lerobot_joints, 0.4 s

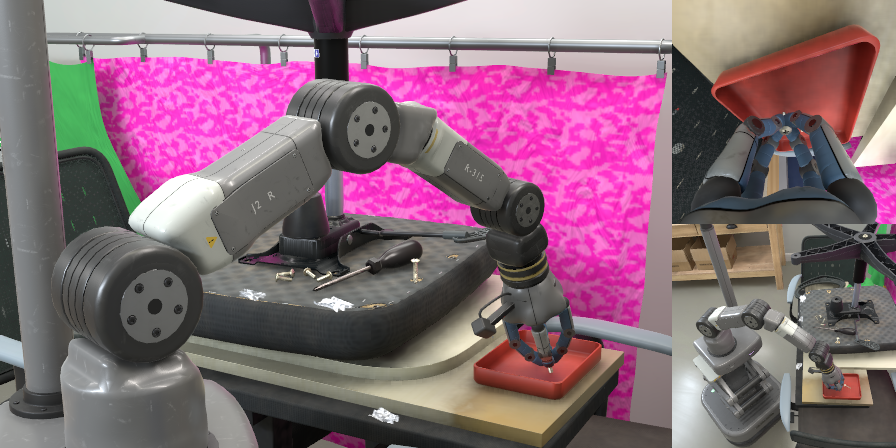R joints -24 57 67 2 35 -47, 545 243 50, 33 17 -93, 30 91 27, 0, tips 0 -5 123, 7 0 123, 0 8 124, -6 0 123. Torso joints 16. Camera 4 -882 533, 22 94 -24, 97 -24 -2
{"j1.pos": -24.3, "j2.pos": 56.7, "j3.pos": 66.6, "j4.pos": 2.1, "j5.pos": 34.9, "j6.pos": -46.7, "grip.pos": 0, "thumb_x.pos": 0.0, "thumb_y.pos": -5.5, "thumb_z.pos": 123.1, "index_x.pos": 7.2, "index_y.pos": 0.0, "index_z.pos": 122.8, "middle_x.pos": 0.0, "middle_y.pos": 8.2, "middle_z.pos": 124.1, "ring_x.pos": -6.5, "ring_y.pos": 0.0, "ring_z.pos": 122.7, "t1.pos": 15.8}

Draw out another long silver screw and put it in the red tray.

{"j1.pos": -24.2, "j2.pos": 58.0, "j3.pos": 65.6, "j4.pos": 2.1, "j5.pos": 34.7, "j6.pos": -46.8, "grip.pos": 0, "thumb_x.pos": 0.0, "thumb_y.pos": 4.5, "thumb_z.pos": 117.2, "index_x.pos": -6.9, "index_y.pos": 1.0, "index_z.pos": 114.3, "middle_x.pos": 1.0, "middle_y.pos": -9.8, "middle_z.pos": 113.0, "ring_x.pos": 7.0, "ring_y.pos": 1.0, "ring_z.pos": 114.1, "t1.pos": 15.8}
